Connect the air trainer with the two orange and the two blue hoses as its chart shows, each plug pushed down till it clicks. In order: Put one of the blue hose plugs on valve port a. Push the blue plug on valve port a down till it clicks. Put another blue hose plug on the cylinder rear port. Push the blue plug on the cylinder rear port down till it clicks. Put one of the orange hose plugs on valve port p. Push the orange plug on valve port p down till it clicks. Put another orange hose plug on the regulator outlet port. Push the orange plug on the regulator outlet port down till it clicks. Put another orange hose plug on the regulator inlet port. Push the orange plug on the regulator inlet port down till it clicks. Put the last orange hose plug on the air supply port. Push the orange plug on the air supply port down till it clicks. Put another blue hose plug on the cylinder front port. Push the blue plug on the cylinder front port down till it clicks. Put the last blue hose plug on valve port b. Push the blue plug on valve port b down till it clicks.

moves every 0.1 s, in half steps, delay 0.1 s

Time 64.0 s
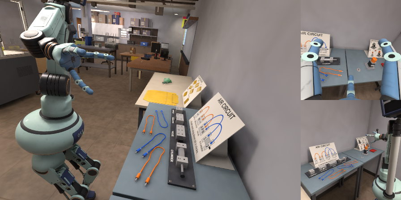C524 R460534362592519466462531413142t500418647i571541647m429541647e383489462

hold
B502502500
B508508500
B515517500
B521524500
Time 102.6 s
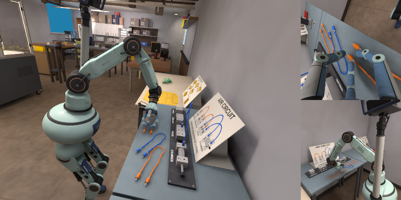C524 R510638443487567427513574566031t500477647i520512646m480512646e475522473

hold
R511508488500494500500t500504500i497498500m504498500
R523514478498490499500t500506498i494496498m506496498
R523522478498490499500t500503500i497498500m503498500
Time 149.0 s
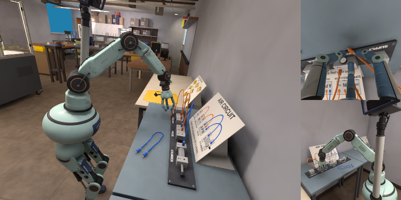C524 R547631494523596483582490557030t500477647i520511647m480512647e470516475

R495534518472508515500
R500528509475508514500
R501516503485506508500
R500506500494502503500
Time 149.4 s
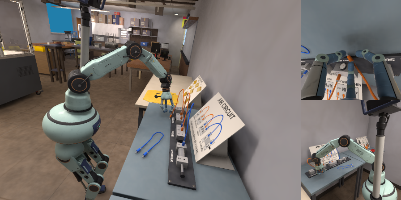C524 R546638497512592463585510551030t500477647i520511647m480512647e476530486

hold
hold
R508502484t500501499i499499499m502499499
R519506469502502501500t500505498i494497498m506496497
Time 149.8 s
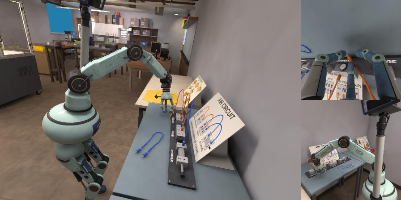C524 R546638497512592462585510552030t500477647i520511647m480512647e476531486

R525510466t500501500i499500500m501499500
R526514473504502502500t500504499i494497498m506496498
R524518485t500498501i502501501m498501501
R520520492
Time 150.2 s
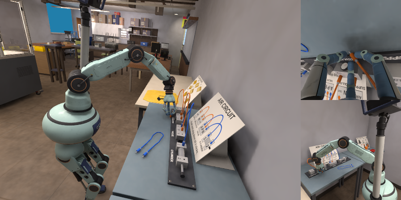C524 R552641490510593464586510550021t500481646i515509645m484509645e480535482

R511512497
R503504499501500498500
hold
Rm499501501
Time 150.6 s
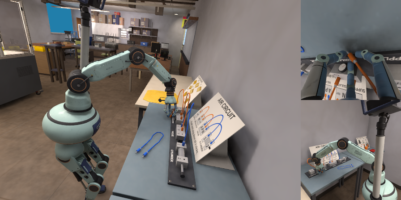C524 R553643490510593464586510550026t500479646i518511646m482510646e481536482

R503500499t500506500i496498500m504498500
R503500499500498496500t500510500m508496500
R502502501503496490500t500505500i496498500m504498500
Rt500504500i496497500m504498500
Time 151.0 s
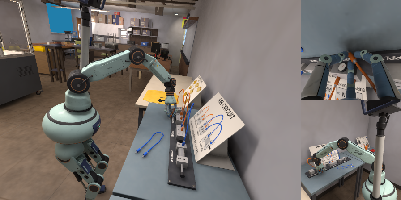C524 R554643490513593465586508551016t500485647i515509646m486508647e481536482

Rt500500499i496497500m503498500
Rt500502499i498498499m502499499
Rt500506497i493496496m507496496
Rt500510496i488493493m512494493
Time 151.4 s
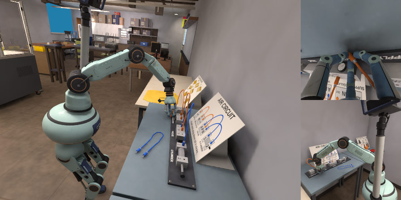C524 R554643490515593466585505552014t500486646i514508647m488507647e480534482

R500498500t500511495i487493492m512493493
R500494500t500506497i492495495m508496496
R500488500
R500480500i492496496
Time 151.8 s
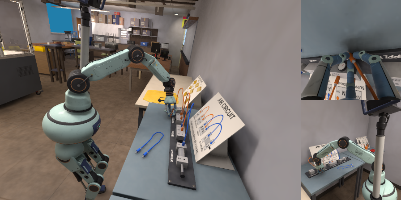C524 R553642490515593466585505552010t500488646i513507646m489506646e480534482

R500474500
R500472500
R500478500
hold
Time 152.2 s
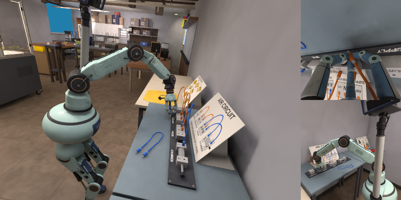C524 R553636490515593466585505552011t500488646i513507646m489506646e478530481

hold
hold
hold
R503486506506504494500
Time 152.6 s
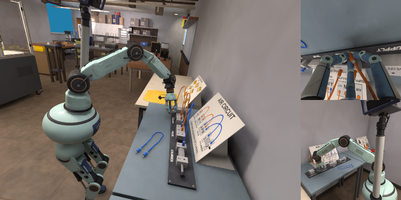C524 R554636490515593466585505552011t500488646i513507646m489506646e478530481

R508472515509508487500t500506497i491496495m509496495
R513468527515514481500
R519470537518516478500
R528472546521518477500
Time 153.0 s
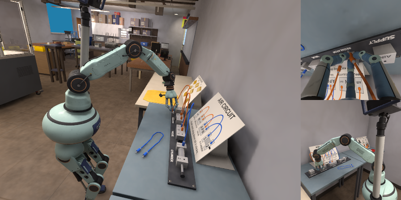C524 R556630496524593473589489543010t500488646i513507645m489506646e475525481

R533472554524518476500
R540476553524516476500
R544480546523516478500t500507496i490495495m511496494
R545488535525516479500t500507497m510496495
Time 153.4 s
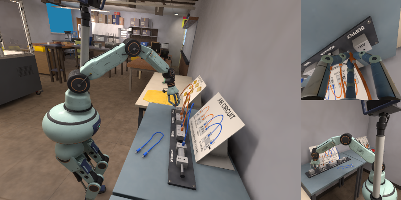C524 R565625507537592485591468528010t500488645i513507645m489506646e474525482

R542494522526516480500t500508497i489494495m512495494
R538500509528516481500t500509496i487494494m513494493
R530504500525514482500t500509495i487493493m514494492
R517508498515508488500
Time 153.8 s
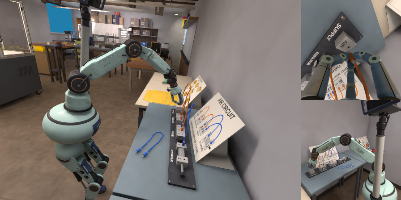C524 R573624511547588496588454511010t500489646i513508646m489506646e475526481

R507510499
Rt500505498i491495496m510496495
hold
R498500499
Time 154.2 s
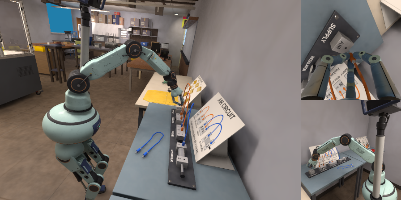C524 R575626511550587499586450507010t500488646i513507646m489506646e476526480

Ri490496495m510497495
hold
hold
R500504500499500506500
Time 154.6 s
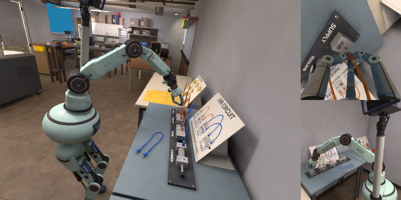C524 R574626511550587499586450507010t500488646i513508646m489506646e476526480

R497508501498500512500
R497512501499500511500
R500514500
R500512500
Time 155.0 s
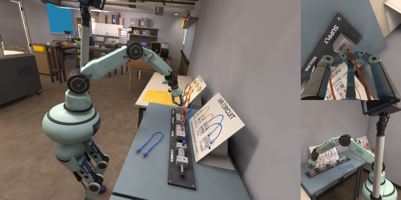C524 R574628511544590499590456507010t500488646i513508646m489506646e477529480

R500508500
R500508500
R500510500
hold
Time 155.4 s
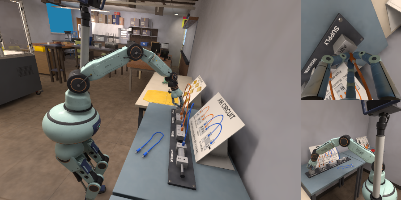C524 R574630511544590499589456507010t500489646i513508646m489506646e478530481

hold
hold
hold
hold
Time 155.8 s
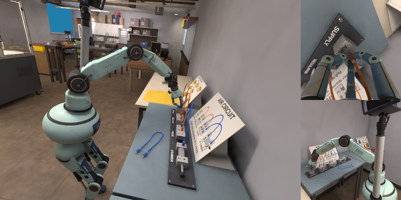C524 R574630511544590499589456507010t500489646i513508646m489506646e478530481

R500506500
R500512500
Rt500505497i489495494m511496494
Rt500506497i488494493m513495493
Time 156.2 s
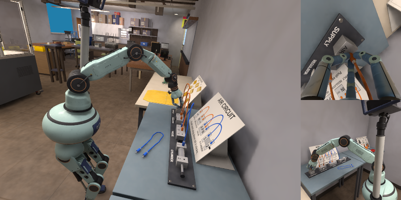C524 R574631511544590499589456507010t500489646i513508646m489507646e478530481

Rt500507496i486493492m514494492
Rm515494491
Rt500505497i489495494m511495494
R502500501t500502499i496498498m504498498
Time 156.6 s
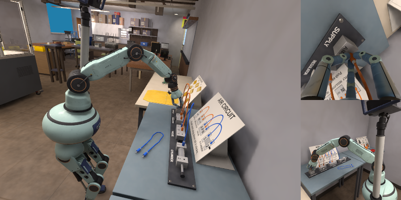C524 R574631511544590499589456507009t500490645i513508645m489507645e478530481

R502496501t500499500i501501500m499501500
R502492501503500499500t500497500i502501500m498502500
R500486500504498500500
R498482499506496501500
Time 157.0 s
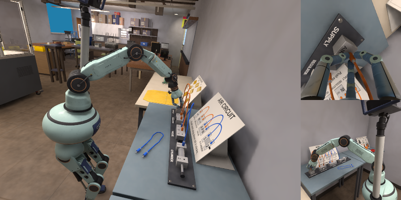C524 R574630511545590500589456507014t500487645i514509646m487508646e478530481

R496482498506496501500
Ri499500500
R500496500t500497501m499500501
Ri500500501m498500501
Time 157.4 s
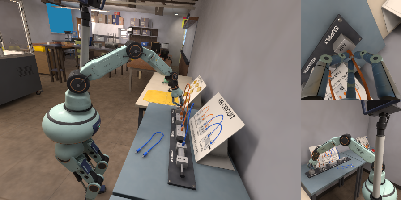C524 R574627511544590503589456507015t500486645i514509646m487509646e477527479

Rt500502501i498498501m502498501
Rt500503501m503498500
Rt500504500i497497500m504498500
Rt500502499i496497498m504498498
Rt500508496i489493494m512493494
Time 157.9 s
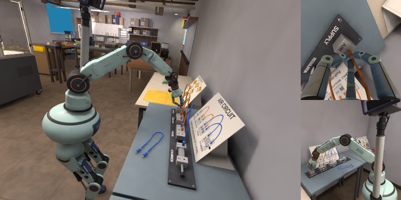C524 R574627511544590503589456507011t500487646i512507647m488507647e477528479

Rt500513493i483490489m518490489
Ri484492491m516491490
Ri484492490
R500500500t500512494m517491490
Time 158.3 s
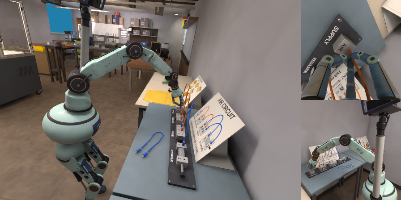C524 R574627511544590503590456507005t500490645i510505645m491505645e477528479

R500506500i483491490m517491489
R500512500t500512493i483491489m518491488
R500518500t500513492i481490487m519490487
R500522500t500515491i479489485m521488485
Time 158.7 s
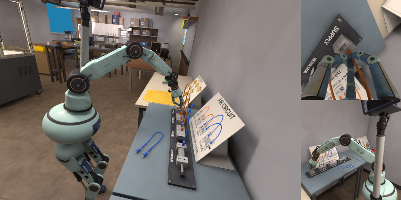C524 R574628511544590503589456507004t500491645i510505645m491505645e477528479

R500526500t500516491i477488484m523487484
R498528499t500515491
R500524500
hold
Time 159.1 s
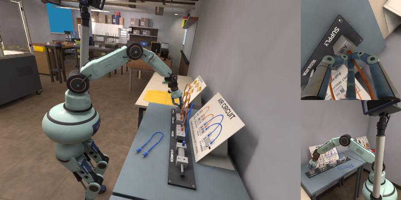C524 R574630511545589504589455507003t500493644i510505645m491506645e478529479

R500520500
R500518500
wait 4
R500514500
Rt500513492m522486484
R500512500t500507496i484491490m515490490
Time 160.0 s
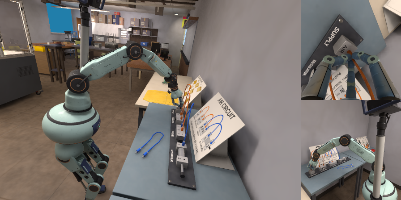C524 R574630511545589504589455507003t500493644i510505645m491506645e478529479

Rt500494501i498500498m501499498
R500510500t500485503i509505501m490505501
Rt500484503i510506502m489506502
R498504499i511506502m488505502
R497496501t500496500i505503501m494503501
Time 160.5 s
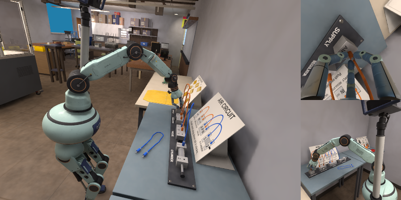C524 R574631511544590503589456507022t500480646i516509646m484510646e478529479

R494492499i501501500m499501500
R491490500499500502500t500501500m501500500
R488488498493494512500
R481488497486486522500m501499500
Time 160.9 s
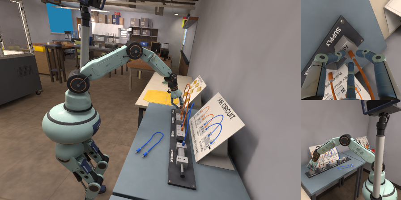C524 R572629510543590503590457508031t500477647i521512647m479512647e477528479

R473488490483482527500
R468486483485480528500
R463486471485480528500
R456486459484482530500
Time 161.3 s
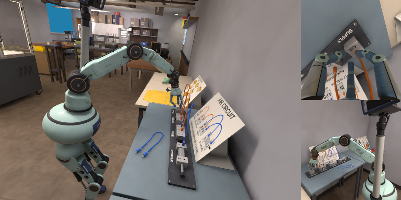C524 R566626507524597497594477525030t500477647i520512647m480511647e478528479

R450490444482482529500
R446492431482482529500
R443496420483484527500
R443498415484484526500
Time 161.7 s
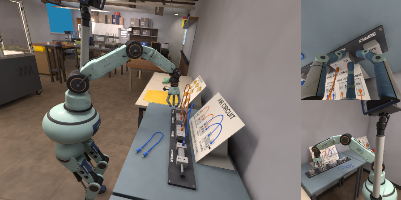C524 R554624495505599487592500539030t500477647i520512647m480511647e477525475

R444502409485486524500
R447504408487486525500
R448506409488488523500
R451506409487488520500
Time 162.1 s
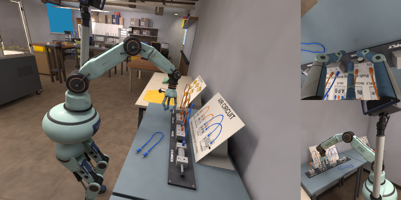C524 R542624475490597477585520548030t500477647i520512647m480511647e475520468

R451506409488488519500
R452508407488488519500
R453510405487488520500
R454512408487488520500
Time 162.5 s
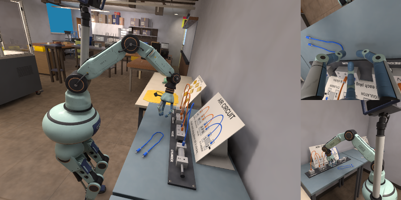C524 R531626455480592467577536553030t500477647i520512647m480511647e474518461

R456512409488488519500
R456512409488488519500
R454514408487488520500
R456516409486486522500
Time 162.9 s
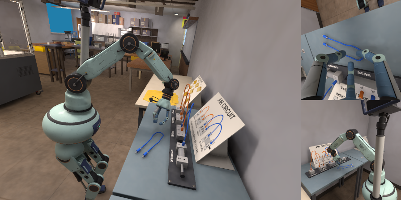C524 R521628434471586458565550556030t500477647i520512647m480511647e474517455

R457518407485484524500
R457518410484484526500
R460520418483482527500
R466520428484482526500
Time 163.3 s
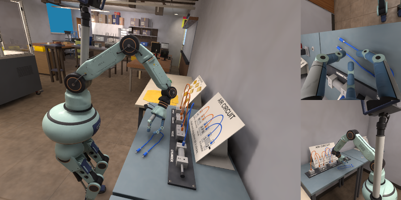C524 R512631414462574445548567557030t500477647i520512647m480511647e477521449

R471522439488488519500
R477520449491494509500
R482520461
R486518475
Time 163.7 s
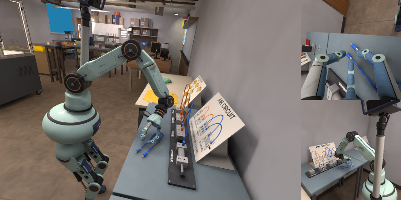C524 R506635401458565437535576555030t500477647i520512647m480511647e480525445

R493512487
R497504496
hold
hold
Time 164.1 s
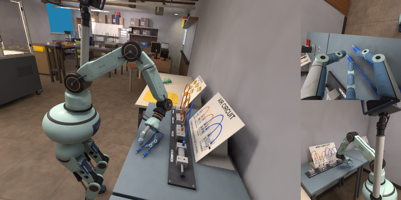C524 R504637398458565437536576555030t500477647i520512647m480511647e480526444

R510508485t500503500i496498500m503498500
R519516469t500505498i493496497m507496497
R521524464t500503500i497498500m503499500
R517528468t500506498i493496497m508496497
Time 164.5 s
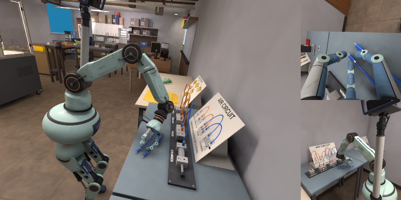C524 R507641393458565437536576555021t500481646i516509645m485509645e482530441

R510530476t500499501i502501501m499501501
R505526487500500500500i502501501m498501501
R503516495
hold
